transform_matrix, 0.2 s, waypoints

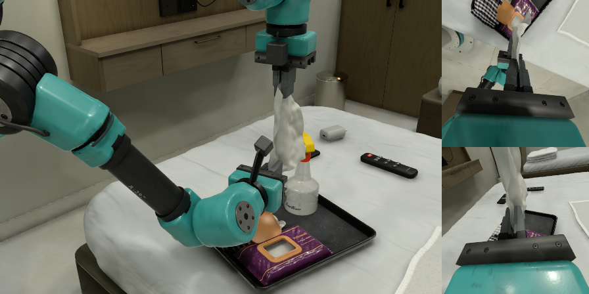R 744 258 731, 8 100 0, 100 -8 -1, 2. L 749 279 892, 0 1 -100, 100 -8 0, 2. Camera 999 -498 1170, -40 81 -44, 90 43 -2
right matrix: 0.009 0.997 0.081 0.744 0.001 -0.081 0.997 0.258 1.000 -0.009 -0.002 0.731; gripper: 0.002
left matrix: 0.076 0.997 0.001 0.749 0.997 -0.076 0.009 0.279 0.009 0.000 -1.000 0.892; gripper: 0.002

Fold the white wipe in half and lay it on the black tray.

right matrix: 0.117 0.990 0.081 0.742 -0.012 -0.080 0.997 0.259 0.993 -0.118 0.002 0.732; gripper: 0.003
left gripper: 0.000
